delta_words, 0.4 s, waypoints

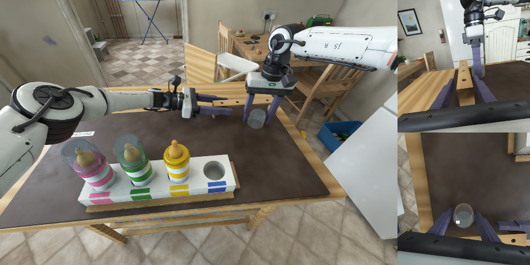R 210 372 427, -1 100 0, -99 -1 11, 68. L 103 351 480, 98 19 10, 10 0 -100, 58. Base. Head 0 46. Camera 1260, 0 72 70, 100 0 0

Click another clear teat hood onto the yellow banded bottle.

R up 5 away 1 tipaway 0 L right 0 tipaway 0 B500500500
